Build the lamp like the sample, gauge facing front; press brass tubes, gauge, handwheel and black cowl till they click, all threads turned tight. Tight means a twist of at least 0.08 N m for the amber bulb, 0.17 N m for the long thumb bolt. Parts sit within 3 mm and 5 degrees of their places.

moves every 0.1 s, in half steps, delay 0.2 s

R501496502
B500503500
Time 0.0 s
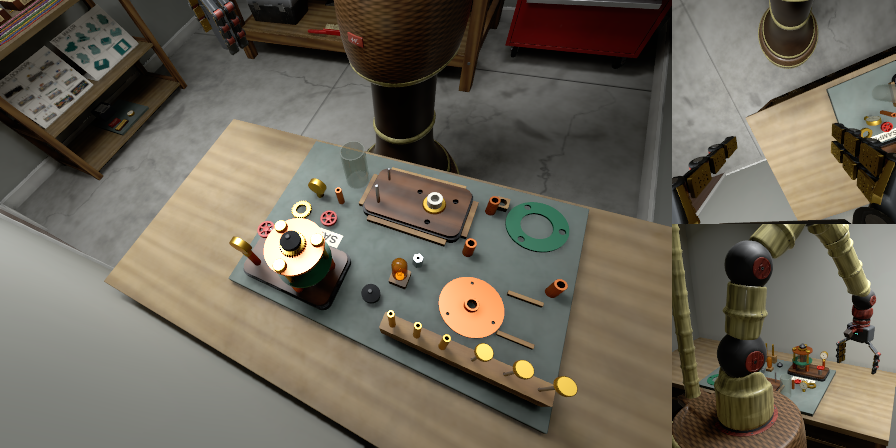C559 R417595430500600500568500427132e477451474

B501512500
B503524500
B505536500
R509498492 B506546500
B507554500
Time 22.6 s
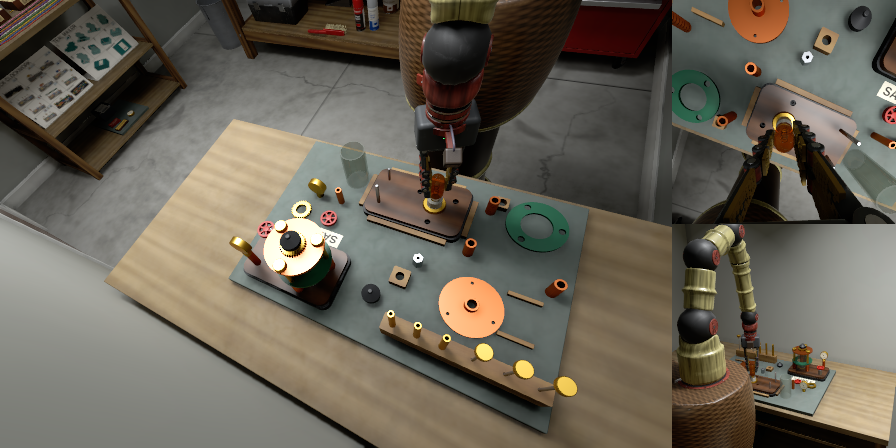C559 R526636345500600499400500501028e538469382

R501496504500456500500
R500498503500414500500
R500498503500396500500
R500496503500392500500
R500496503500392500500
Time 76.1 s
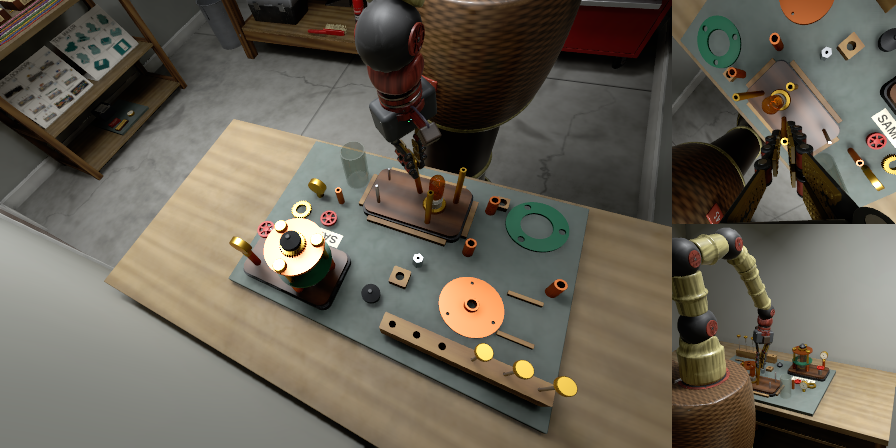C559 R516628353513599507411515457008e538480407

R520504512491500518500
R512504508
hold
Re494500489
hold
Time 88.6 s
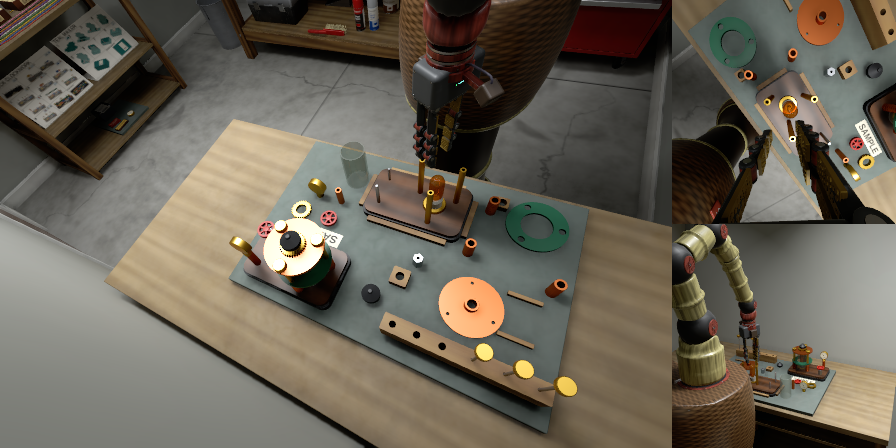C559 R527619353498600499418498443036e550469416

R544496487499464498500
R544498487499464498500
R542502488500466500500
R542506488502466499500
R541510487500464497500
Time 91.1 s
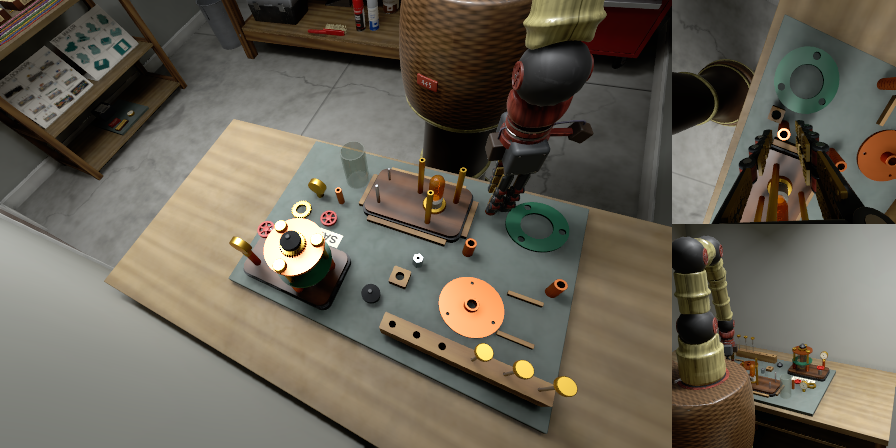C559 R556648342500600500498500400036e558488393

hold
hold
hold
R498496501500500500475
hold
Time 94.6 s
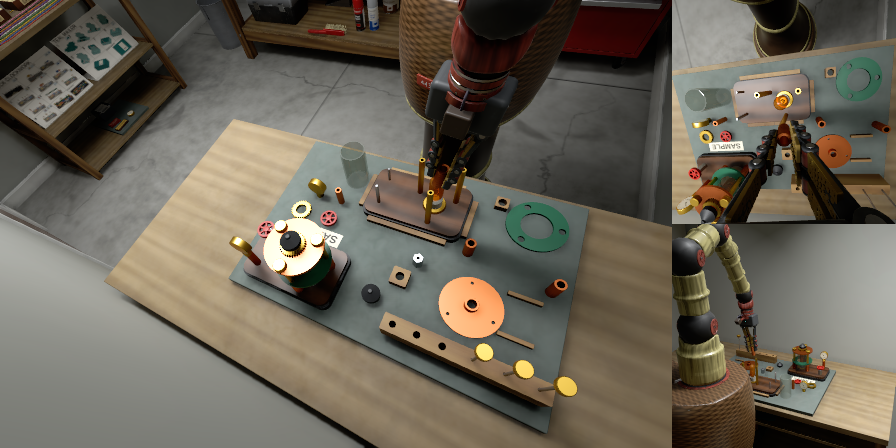C559 R524613335489599506587512453019e550469402

hold
hold
hold
hold
hold
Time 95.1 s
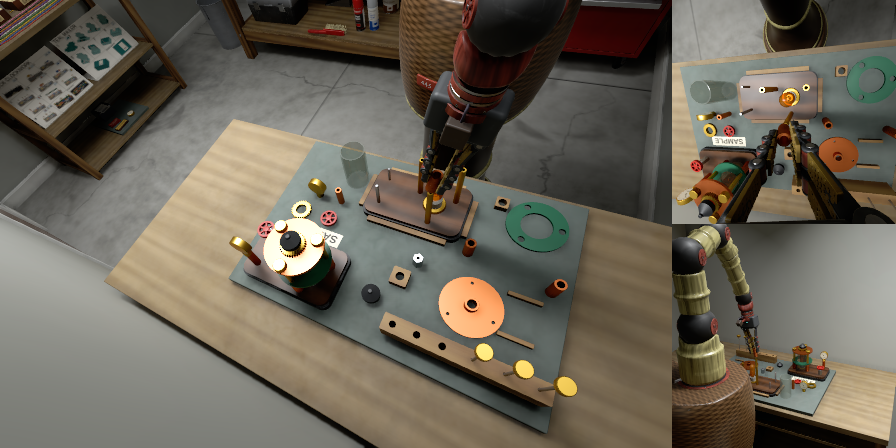C559 R523615334485599508588517456019e550471400

R501504502497500500500
R503512503
R501512504497500500500
R500508503
R500504503499500498500
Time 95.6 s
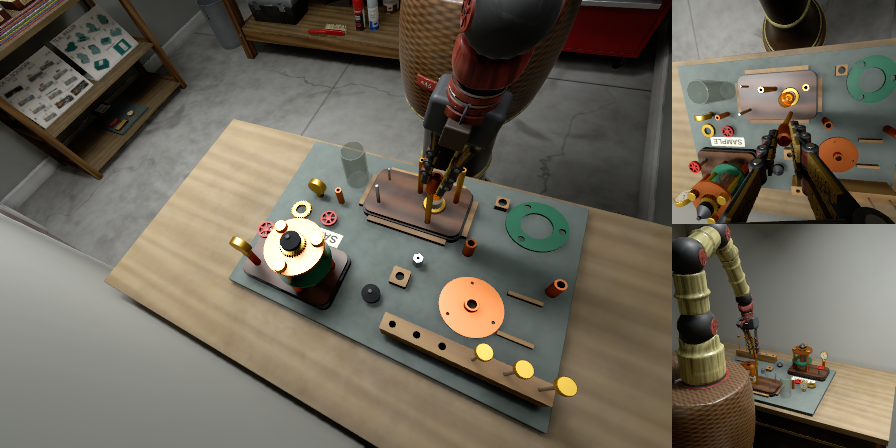C559 R523617334485599507588516455019e550472400

R500502503
R498498504
R498498504
R498500504
R498500504499500498500
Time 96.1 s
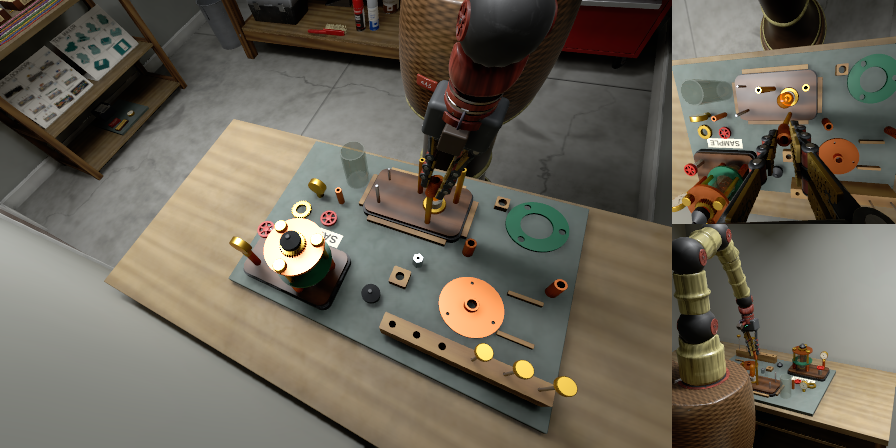C559 R523619334486599506588515455019e549473399

R497500505495500491500
R495500507492500484500
R494498505493500485500
hold
hold
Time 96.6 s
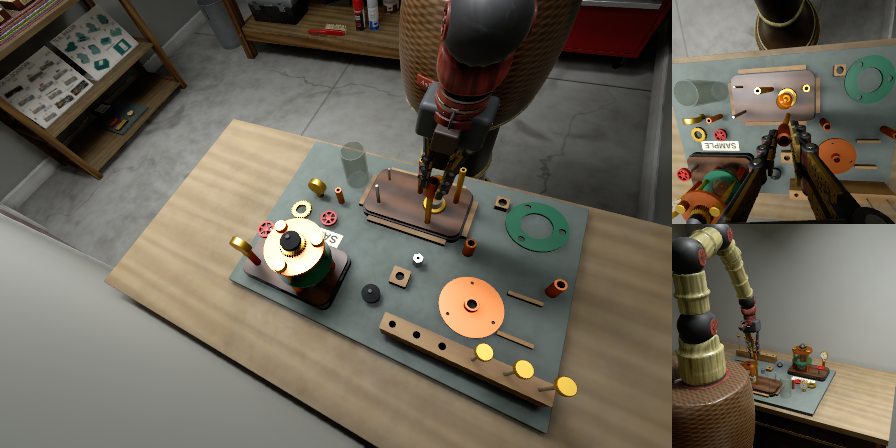C559 R522620335492600503589508455019e547472400

hold
R498514504496500495500
R497534505493500488500
R497552505494500489500
R497562503
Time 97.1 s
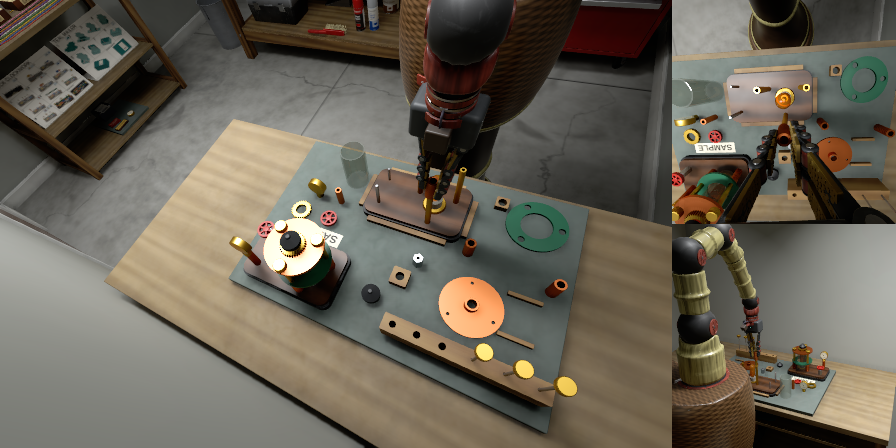C559 R522621335496600501589504455019e545473400

R501568504
R501566502
R501554502
R501544504
R501528504
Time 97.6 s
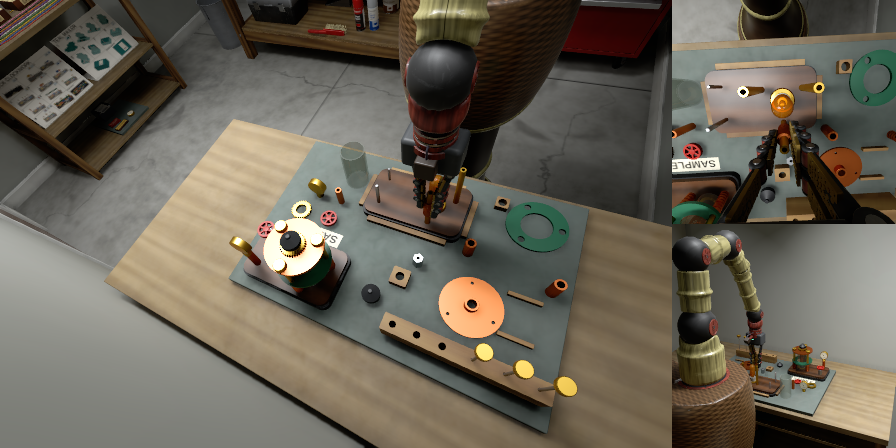C559 R521639335501600499589499455019e541483392

R501518504
hold
R500500503
hold
hold
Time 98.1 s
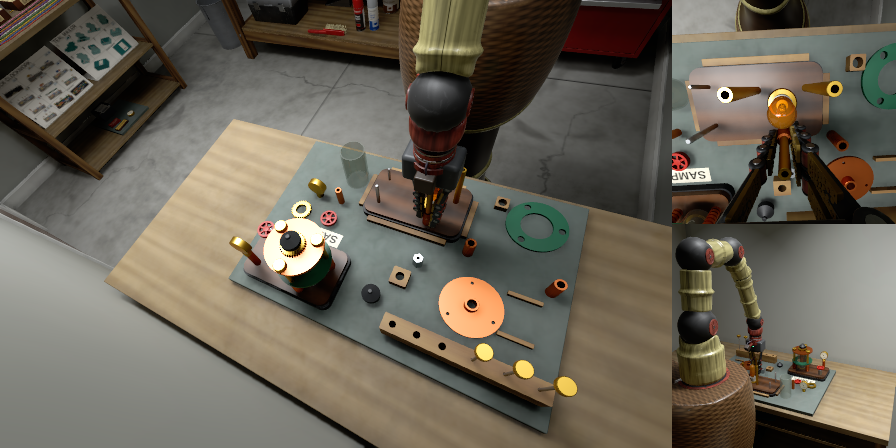C559 R521646335501600499589499455019e539488388

R500496503
hold
hold
hold
R500498503500500500517
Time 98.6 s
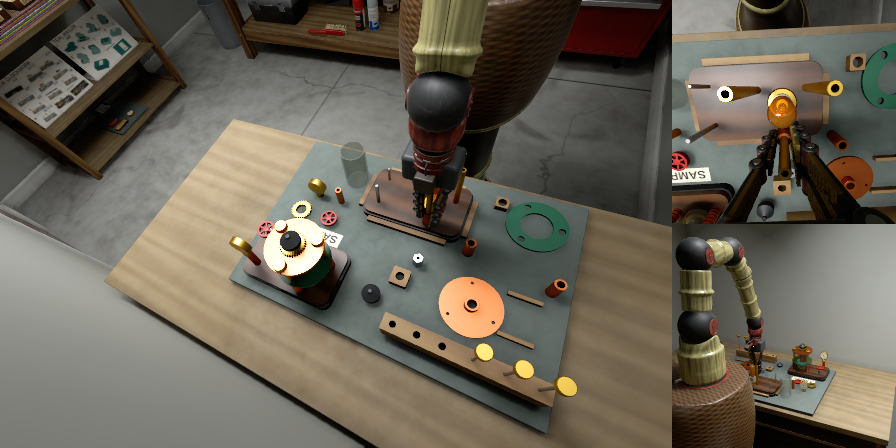C559 R521646335501600498589499455018e539488388

hold
hold
hold
hold
hold
hold
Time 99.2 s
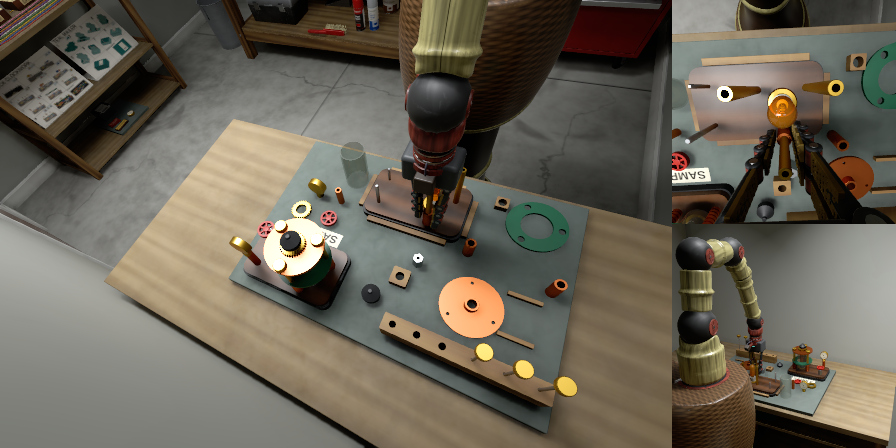C559 R521646335501600499589499455029e539488388

hold
R501486504
R500464503
R501436502
R501414502
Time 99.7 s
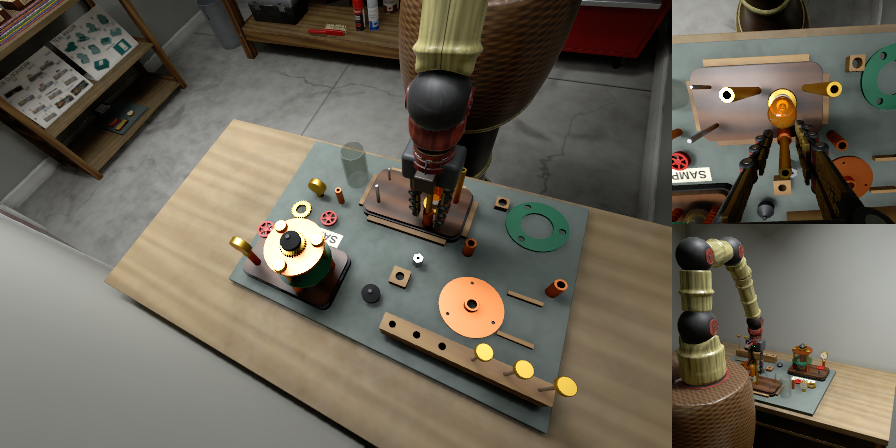C559 R521645335501600499589499455036e539488389

R504402502
R507398496500498500500
R520418483502492499500
R543464461503480500500
R561512445503472500500
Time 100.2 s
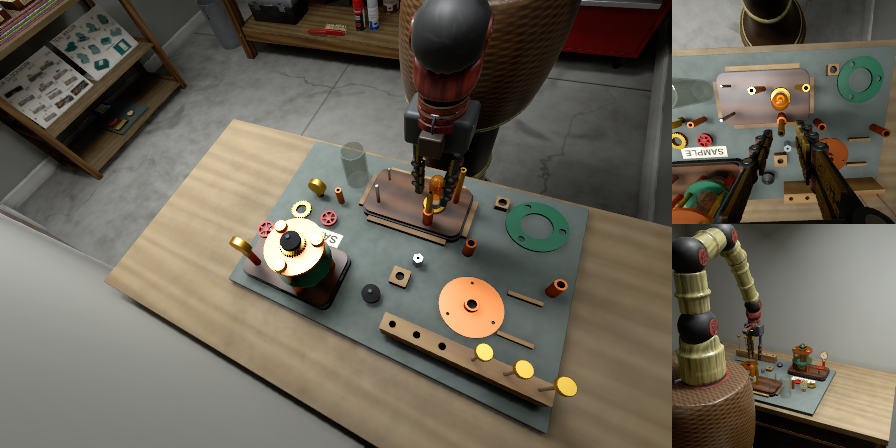C559 R523622334500600497590498456036e544474399

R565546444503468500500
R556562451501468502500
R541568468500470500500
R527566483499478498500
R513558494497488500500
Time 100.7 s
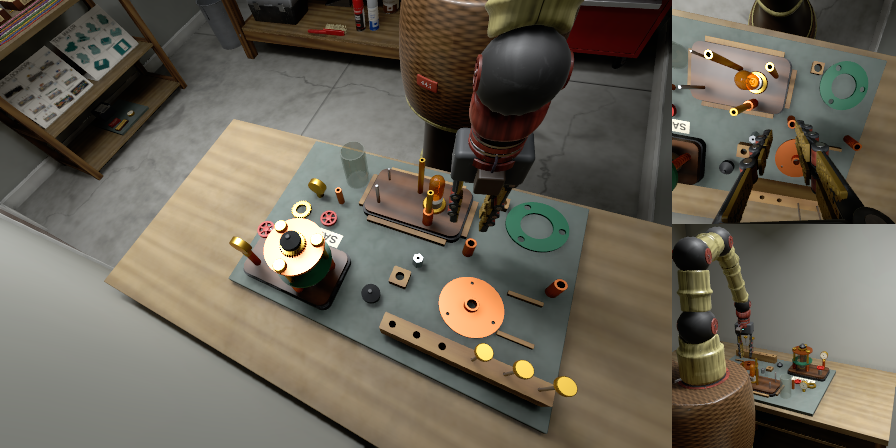C559 R537630320499600501598501481036e549479388

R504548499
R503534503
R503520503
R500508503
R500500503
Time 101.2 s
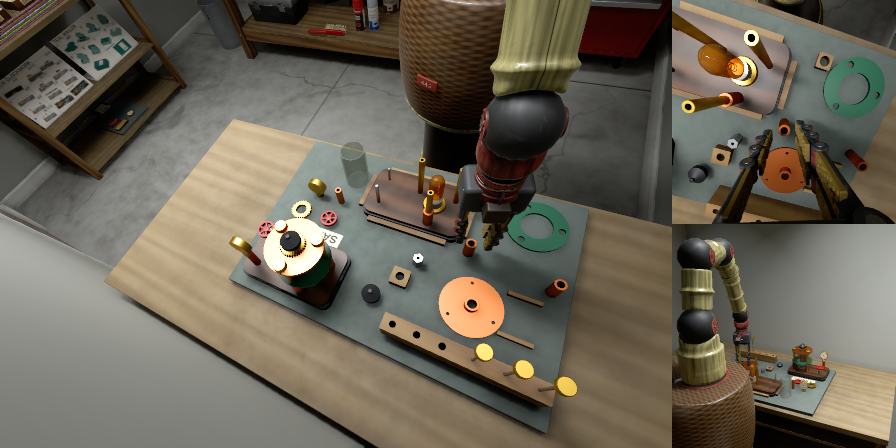C559 R540643318500600500599500488036e550489380

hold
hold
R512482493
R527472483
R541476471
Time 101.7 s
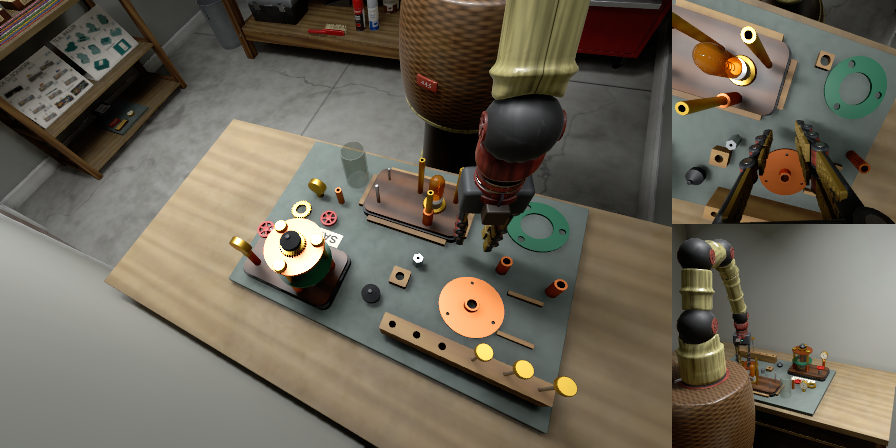C559 R540644318500600500599500488036e550490379

R547492469
R541500468
R531506477
R515512490
R504512499
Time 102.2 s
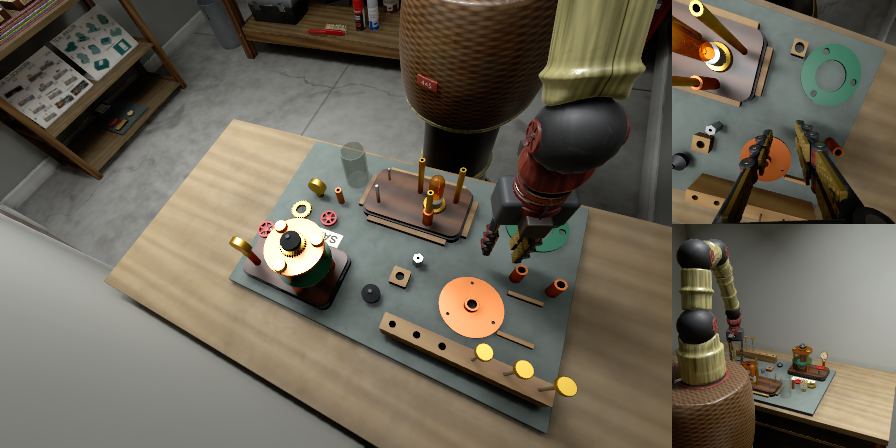C559 R551641310499600500599501488036e555490376

R501506504
hold
Re497516500
hold
hold
